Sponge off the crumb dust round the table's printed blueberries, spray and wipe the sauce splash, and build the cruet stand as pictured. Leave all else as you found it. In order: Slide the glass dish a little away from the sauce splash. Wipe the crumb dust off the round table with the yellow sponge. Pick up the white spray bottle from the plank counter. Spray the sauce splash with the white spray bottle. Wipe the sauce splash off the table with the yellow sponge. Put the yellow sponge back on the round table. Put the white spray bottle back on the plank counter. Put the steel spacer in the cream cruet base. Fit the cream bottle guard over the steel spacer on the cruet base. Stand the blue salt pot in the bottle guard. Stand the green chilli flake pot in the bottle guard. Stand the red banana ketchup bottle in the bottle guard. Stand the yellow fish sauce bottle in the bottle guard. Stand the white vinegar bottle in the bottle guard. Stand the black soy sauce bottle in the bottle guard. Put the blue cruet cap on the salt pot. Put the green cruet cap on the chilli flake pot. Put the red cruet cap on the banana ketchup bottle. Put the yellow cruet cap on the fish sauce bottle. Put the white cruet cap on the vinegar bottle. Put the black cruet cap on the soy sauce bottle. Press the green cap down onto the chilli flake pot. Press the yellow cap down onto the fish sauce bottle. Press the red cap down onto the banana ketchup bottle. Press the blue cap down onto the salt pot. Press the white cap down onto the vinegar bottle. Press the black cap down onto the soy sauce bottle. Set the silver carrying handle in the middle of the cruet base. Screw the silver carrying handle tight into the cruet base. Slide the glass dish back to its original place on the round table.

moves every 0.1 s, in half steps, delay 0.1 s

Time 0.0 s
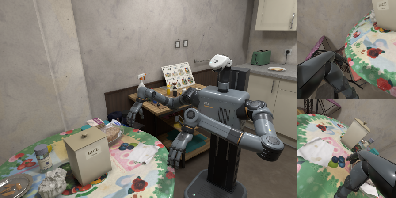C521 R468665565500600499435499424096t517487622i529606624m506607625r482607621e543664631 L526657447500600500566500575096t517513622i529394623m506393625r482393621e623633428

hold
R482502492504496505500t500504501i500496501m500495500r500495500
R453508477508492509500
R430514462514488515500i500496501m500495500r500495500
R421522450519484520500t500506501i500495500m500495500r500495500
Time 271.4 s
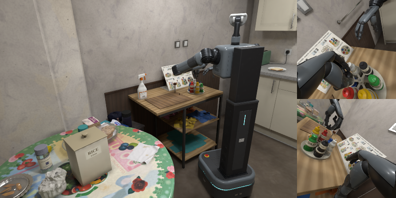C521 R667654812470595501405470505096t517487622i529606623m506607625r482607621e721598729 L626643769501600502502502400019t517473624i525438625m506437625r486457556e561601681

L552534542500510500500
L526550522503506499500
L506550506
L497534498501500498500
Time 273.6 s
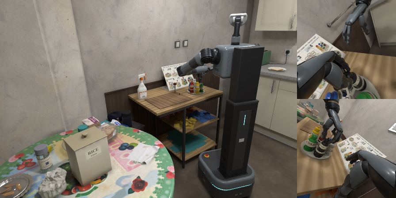C521 R667654812469595501405469504096t517487622i529606623m506607625r482607621e721597729 L635657776503600503495503400023t517475624i525436625m506436625r486457556e569606685

Lt500505500i501494500m500493500r500501502
Li501492500m500493500r500501505
Lt500501500r500501505
Li500497500r500501505
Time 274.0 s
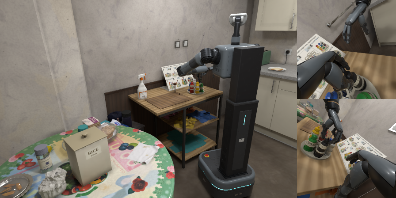C521 R667654812469595501405469504096t517487622i529606623m506607625r482607621e721597729 L635657776503600503495503400034t517480624i526429625m506429625r487459561e569606685

Li500500499r500501505
L500498500r500501505
L500494500
L500480500
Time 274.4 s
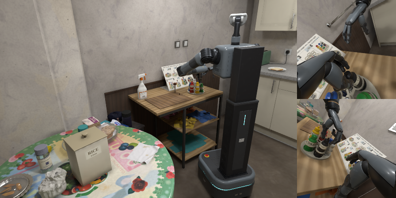C521 R667654812469595501405469504096t517487622i529606623m506607625r482607621e721597729 L635657776503600503495503400033t517478624i526429625m506428625r487460566e569606685

L500466500
L500464500
L501470498
L501484498
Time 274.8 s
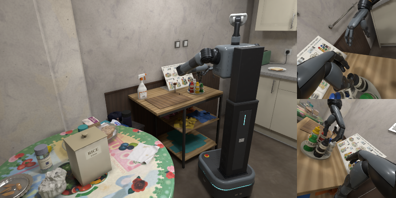C521 R667654812469595501405469504096t517487622i529606623m506607625r482607621e721597729 L635650776503600503495503400033t517478624i526429624m506428625r487460567e567604685

hold
hold
L499498478499496502500t500496500i500502500m500503500
L500498456498492503500t500491500i499508500m500509500
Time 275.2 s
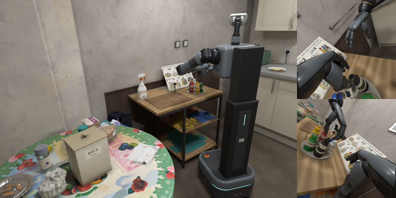C521 R667654812469595501405469504096t517487622i529606623m506607625r482607621e721597729 L635649776503600503495503400033t517478624i526429624m506428625r487460567e567604685

L500500444498492503500t500487500i499511500m500513500
L501502445496492502500t500489500i499512500m500512500
L501502450496492502500t500491498i500504499m500505498r500500499e487504483
L500500456t500499500i500501500m500502500r500500501
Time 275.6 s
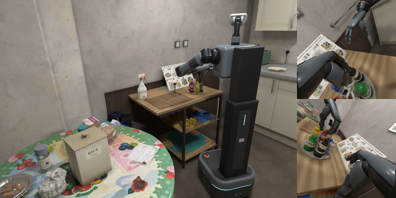C521 R667654811469595501405469504096t517487622i529606623m506607625r482607621e721597729 L635649764501600501501501400008t517466624i525440625m506441625r487460567e564606680

L502500473499496502500t500496499i500502500m500503499r500500499
L501500491t501485495i499509498m500509497r500500498
Lt499500500i500501500m500501500r500500499
Lt500504501i500499500r500500501
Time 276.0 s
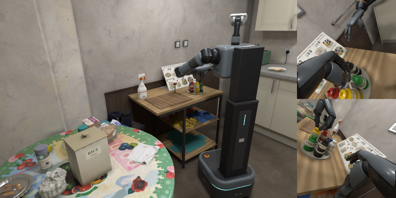C521 R667654812469595501405469504096t517487622i529606623m506607625r482607621e721597729 L635649760500600501504501400000t517457621i524445624m506447623r487460565e563606679

Li500498501m500496502
Lt500503501
L500504500
L500526500
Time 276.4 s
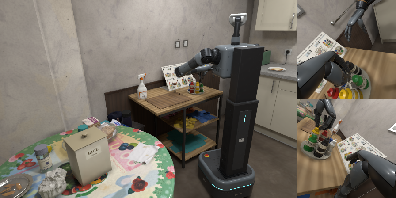C521 R667654812469595501405469504096t517487622i529606623m506607625r482607621e721597729 L635649760500600501504501400004t517464623i524443625m506443625r487460567e563606679

L500548500
L500550500
L500542500
L498532499
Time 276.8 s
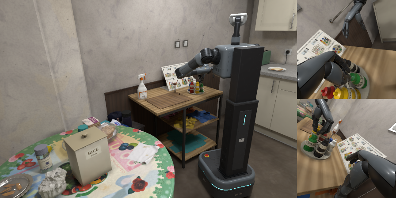C521 R667654812469595501405469504096t517487622i529606623m506607625r482607621e721597729 L635659760500600500504500400004t517464623i524443625m506443625r487460567e565610677

L500526500
L499532497
L499542497m500498501
L499542497m500497502e502506497
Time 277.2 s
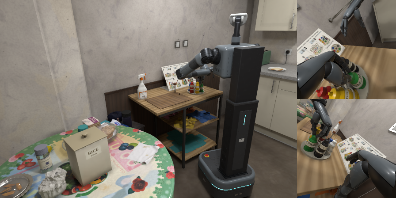C521 R667653811469595502405469504096t517487622i529606623m506607625r482607621e721597729 L635661760500600502504502400005t516465624i524443625m506445622r487460567e566611677

L499536495t501498500m500496503
L499512495t501497500i500501500m500495503
L498482496t501493498i500504499m500499502r500500499
L499448497t501489496i499507497m500502499r500500497
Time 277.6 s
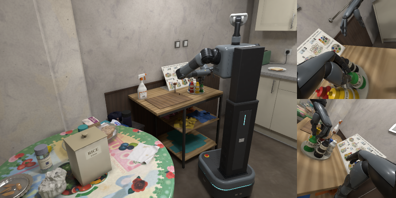C521 R667654811469595501405469504096t517487622i529606623m506607625r482607621e721598729 L635660760500600501504501400005t517463624i524442625m506443623r487460567e565610677

L495422497t501491497i500505498m500504498
L476440482t500505502i500497501m500500501r500500501e470472492
L452472468
L439498462
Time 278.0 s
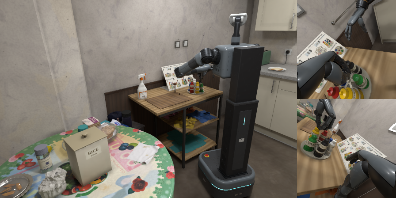C521 R667654811469595501405469505096t517487622i529606623m506607625r482607621e721597729 L630648757500600501504501400001t517461623i524444624m506443624r487460566e559605675

L439510465
L464522479
L491532492
L503534499
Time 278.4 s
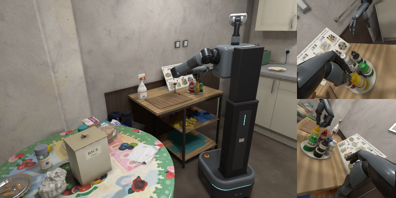C521 R666654811470595501405470504096t517487622i529606623m506607625r482607621e721597729 L621651752500600501504501400004t517464624i524443625m506443625r487460566e553604667

L502530501
L501532498
L499542497t500499499i500499500m500498501
L500542496m500497502
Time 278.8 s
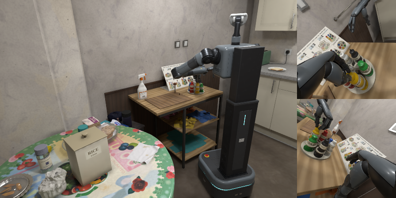C521 R667653811469595502405469504096t517487622i529606623m506607625r482607621e721597729 L622654752500600503504503400004t517465624i524444624m506445623r487460566e554606666

L499536495
L499514495t500497499i500497501m500495503e496494502
L499488495m500496502
L498474499t500493498i500501500m500500501r500500499
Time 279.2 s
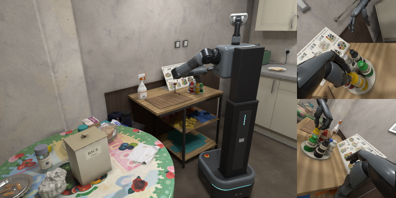C521 R667654811469595501405469504096t517487622i529606623m506607625r482607621e721598729 L622654752500600502504502400005t517465623i524443624m506444624r487460566e553605667

L496464502t501489497i500505498m500505498r500500497
L474474513t501488496i499506498m500506497
L451484525t500504502i500499501m500498501r500500501
L437496533
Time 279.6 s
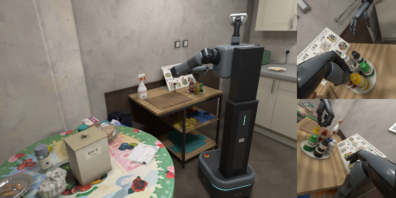C521 R667654811469595501405469504096t517487622i529606623m506607625r482607621e721598729 L618649754500600501504501400000t517456621i524445624m506447623r487460564e551601667

L437504533
L460504521i500499500m500499500r500500501
hold
Lt500501500
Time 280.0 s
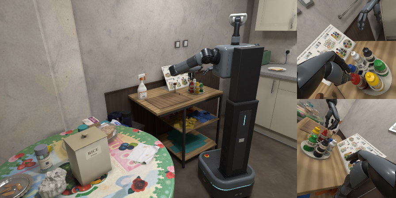C521 R667654812470595501405470505096t517487622i529606623m506607625r482607621e721597729 L608649759500600500504500400003t517463624i524443625m506443624r487460566e549599665

hold
L500502500
hold
L500510500
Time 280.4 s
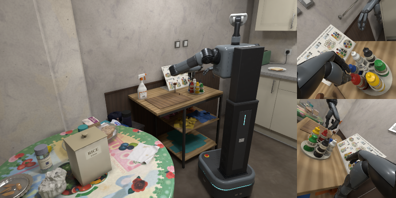C521 R667654812469595501405469504096t517487622i529606623m506607625r482607621e721597729 L608649759500600500504500400004t517464624i524443625m506443624r487460567e549599665

L501526498
L502536497
L501532498
L498528499e503504499
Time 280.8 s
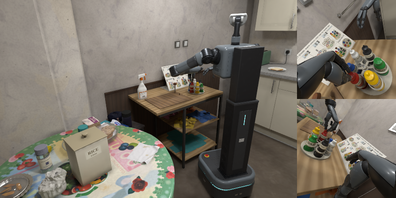C521 R667654812469595501405469504096t517487622i529606623m506607625r482607621e721597729 L608654759500600501504501400004t517464624i524443624m506444624r487460567e550601664

L499538497m500499501
L498544496
Lm500497502
L499528495t500497499i500497501m500496503
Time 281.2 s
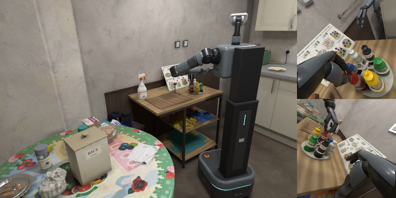C521 R667653811469595502405469504096t517487622i529606623m506607625r482607621e721597729 L608655760500600504504504400004t517466624i524445624m506446623r487460567e550601664

L499500495i500496502m500495503
L498482496t500497499
L498470499m500496503
L498466515t500499500i500501499m500501500
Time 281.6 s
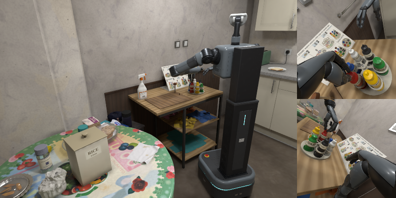C521 R666654812470595501405470505096t517487622i529606623m506607625r482607621e721597729 L608653759500600500504500400006t517463623i525441625m506441626r487460567e549599665

L501478542t500501500m500502499
L499490566
L497502577m500501499
L497520558e525502537
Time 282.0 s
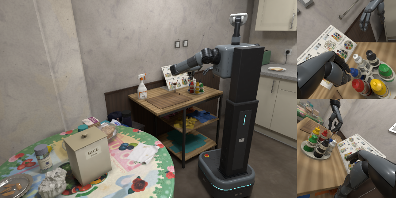C521 R667654811469595502405469504096t517487622i529606623m506607625r482607621e721597729 L608649769500600500504500400005t517464623i524442624m506442625r487460567e554599673

L498542527e516510516
L498552503
L500546496
L499536497
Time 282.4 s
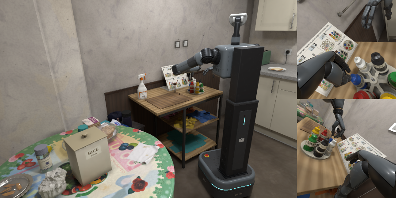C521 R667654811469595501405469504096t517487622i529606623m506607625r482607621e721598729 L608658774500600500504500400005t517464623i524442624m506443625r487460567e557602675

L500530500
L499528502
L499538497
L499542495t501493498i500503499m500501500r500500499
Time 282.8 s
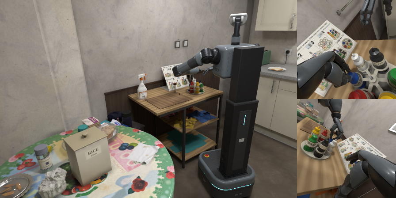C521 R667653811469595502405469504096t517487622i529606623m506607625r482607621e721597729 L608661775500600502504502400005t516465623i524442624m506445623r487460567e558604675

L498542496t502487496i500506498m500504499r500500497
L498528496t503481493i499509496m500507497
L498500496t503479492i499510496m500508497r500500497
L499468497r500500497
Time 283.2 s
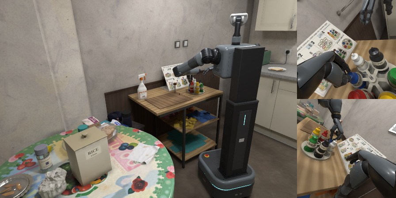C521 R667654811469595501405469504096t517487622i529606623m506607625r482607621e721598729 L608661775500600501504501400000t517459621i524442624m506449621r487460564e557603675

L498432499t502487495i499509497m500502499r500500497e484468504
L515428506t501493498i500505499m500501500r500500497e494468518
L539454520t500509503i500497501m500494503r500500505
L557486533
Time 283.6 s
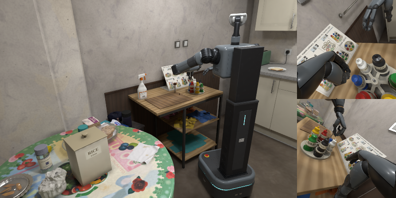C521 R667654811470595501405469504096t517487622i529606623m506607625r482607621e721597729 L610649776500600501504501400000t517455621i524445624m506448622r487460560e558599679

L561504542i500498501
L548508532
L523504513
L504500500
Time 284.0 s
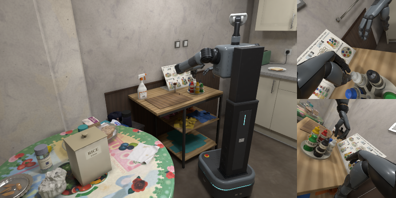C521 R667654812469595501405469505096t517487622i529606623m506607625r482607621e721597729 L621650783499600500504500400004t517464623i524443625m506443624r487460566e565600686

hold
hold
L500514500
L500528500
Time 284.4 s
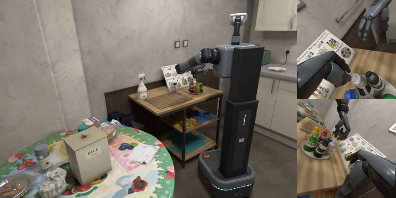C521 R667654812469595501405469504096t517487622i529606623m506607625r482607621e721597729 L621650783500600500504500400004t517464623i524443625m506443624r487460566e565601686

L499532497
L499528497
L501528498
L499538497m500499501
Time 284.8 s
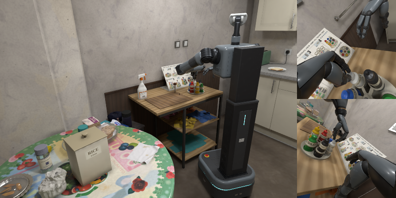C521 R667654811469595501405469504096t517487622i529606623m506607625r482607621e721597729 L621654783500600501504501400004t517464623i524443625m506444624r487460566e567603685

L499540495i500499500
L499534495
L498510496t500498500i500497501m500497502e495494501
R499504506 L498484496t500496499i500499500m500499501e490484506
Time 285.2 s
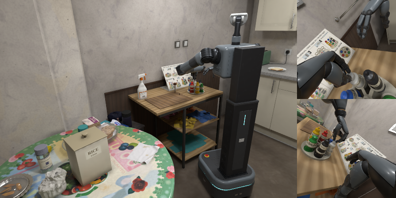C521 R667654811469595502405469504096t517487622i529606623m506607625r482607621e720597729 L621654783500600502504502400005t517465623i524444624m506444624r487460566e566603685

L499470497t501491497i500503499m500503499r500500498
L506462497t501487496i499506498m500506497r500500497
L528474484t500502501i500499501m500499501r500500501
L551484472
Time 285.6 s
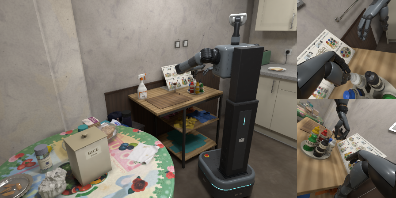C521 R667654812470595501405469504096t517487622i529606623m506607625r482607621e721597729 L623649781500600501504501400000t517457622i524445624m506447623r487460565e565601686

L565498468m500496502r500500502
L561510471
L538524483
L513532494
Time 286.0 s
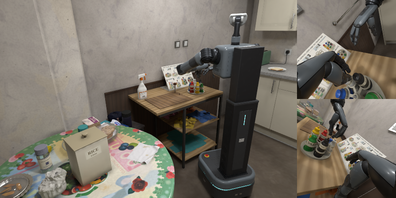C521 R667654812469595501405469505096t517487622i529606623m506607625r482607621e721597729 L635650776500600501504501400004t517463624i524443625m506443625r487460567e570604687

L499534497
L498530499e501504498
L498530499
L499540497
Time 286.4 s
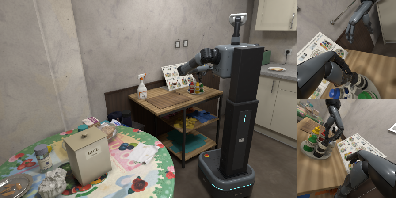C521 R667653811469595501405469504096t517487622i529606623m506607625r482607621e721597729 L635654776500600502504502400004t517464624i524443625m506444624r487460567e570605687

L498540496496500500500
L496536495i500498501m500497502
L496512495i500497501
L498486496
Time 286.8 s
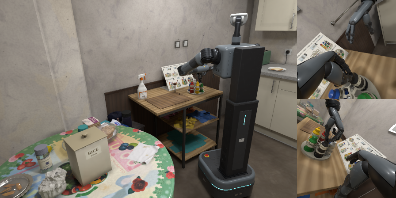C521 R667653811469595502405469504096t517487622i529606623m506607625r482607621e721597729 L635654776500600503504503400004t517465624i524444624m506445623r487460567e570605686

L498472499m500497502
L500464500m500499501
L499476497i500501500m500501500
Lm500501499
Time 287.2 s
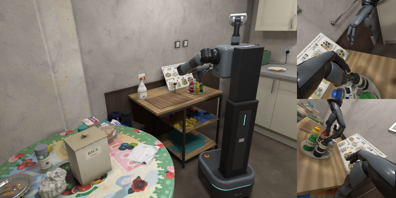C521 R667654812469595501405469504096t517487622i529606623m506607625r482607621e721597729 L635649776500600500504500400006t517464624i525442625m506441626r487460567e569604687

Lm500501499
hold
hold
hold
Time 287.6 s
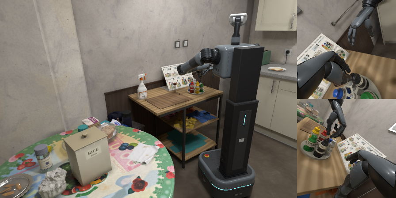C521 R667654812469595501405469505096t517487622i529606623m506607625r482607621e721597729 L635649776500600500504500400004t517464624i524443625m506443625r487460567e569603687

L482486494500498500500t500505500i501495500m500495500
L459478490500494500500t500511500i501489500m500489500
L429488487500492500500t500516500i501484500m500484500e456486468
L409504482500490500500t500518500i502482500m500482500e447486456
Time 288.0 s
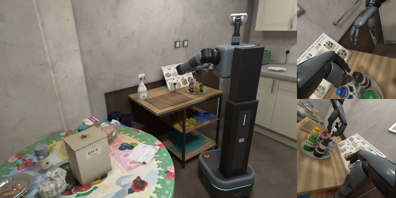C521 R667654812469595501405469505096t517487622i529606623m506607625r482607621e721597729 L627646774500600500507500400023t517473624i525433625m506433625r487460567e564602684

L398508480500486500500t500515500i501485500m500485500e447488448
L396510479500486500500m500491500e450488446
L399510479500488500500
L399512479500486500500
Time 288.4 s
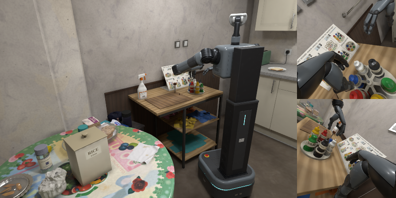C521 R666654812469595501405469504096t517487622i529606623m506607625r482607621e721597729 L607648770500600501516500401052t517487624i527419625m506419625r487460567e553599672

L400512481500486500500
L400510481500488500500
L398510480499488502500
L398510480499486502500e472472456
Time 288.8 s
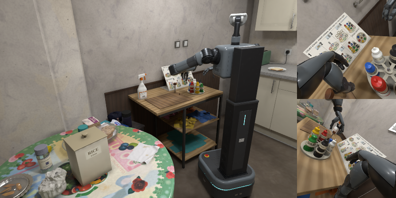C521 R667654812469595501405469504096t517487622i529606623m506607625r482607621e721597729 L585650766500600500525500403053t517488624i527418625m506418625r487460567e546596661

L407510481500488500500
L413508482500488500500
L434506487500490500500
L452504491500494500500
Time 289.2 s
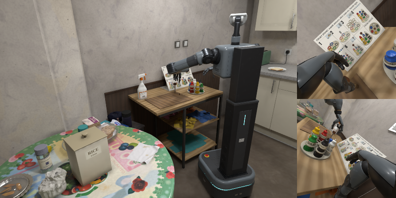C521 R667654812469595501405469504096t517487622i529606623m506607625r482607621e721597729 L564653762500600500535500406053t517488624i527418625m506418625r487460567e542591654

L475504495
hold
hold
hold
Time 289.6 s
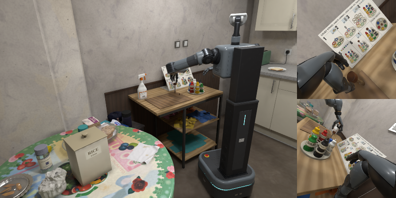C521 R667654812469595501405469504096t517487622i529606623m506607625r482607621e721597729 L561653761500600500535500406053t517488624i527418625m506418625r487460567e541590652

hold
L503514499t500496500i500503500m500503500
L504528498t500494500i500505500m500505500
L502534497m500505500
